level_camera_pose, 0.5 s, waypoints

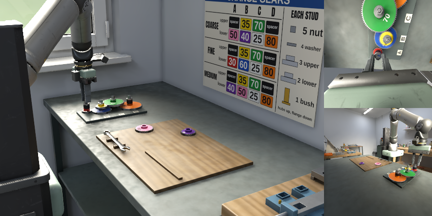R -299 435 1433, 0 100 0, 60 0 -80, 21. Base. Camera 506, 0 32 95, 100 1 0
R425609608500600500560500420021 B500500500

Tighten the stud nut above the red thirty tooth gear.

R425609608500600500559500419000
